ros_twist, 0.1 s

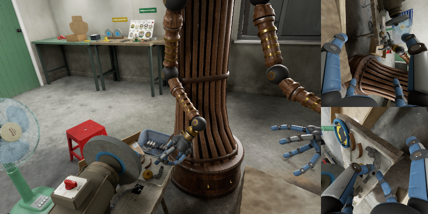R 315 -363 51, -1 -63 -77, 82 44 -37, 11, tips 0 -15 179, 121 0 174, 0 16 178, -121 0 174. L 589 129 242, -33 -82 -47, 34 -57 75, 195, tips 0 110 179, 110 0 179, 0 -110 179, -110 0 179. Base. Camera 1195 -551 858, -88 16 -45, 20 98 -5

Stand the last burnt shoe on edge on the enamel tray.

right_twist: {linear: {x: 0.014, y: 0.019, z: -0.022}, angular: {x: -0.34, y: 0.36, z: 0.05}}
right_gripper: {position: 0.000}
right_thumb: {thumb_x: 0.000, thumb_y: 0.000, thumb_z: 0.000}
right_index: {index_x: 0.000, index_y: 0.000, index_z: 0.000}
right_middle: {middle_x: 0.000, middle_y: 0.000, middle_z: 0.000}
right_ring: {ring_x: 0.000, ring_y: 0.000, ring_z: 0.000}
left_twist: {linear: {x: 0.000, y: 0.000, z: 0.000}, angular: {x: 0.00, y: 0.00, z: 0.00}}
left_gripper: {position: 0.195}
left_thumb: {thumb_x: 0.000, thumb_y: 0.000, thumb_z: 0.000}
left_index: {index_x: 0.000, index_y: 0.000, index_z: 0.000}
left_middle: {middle_x: 0.000, middle_y: 0.000, middle_z: 0.000}
left_ring: {ring_x: 0.000, ring_y: 0.000, ring_z: 0.000}
cmd_vel: {linear: {x: 0.000, y: 0.000}, angular: {z: 0.00}}
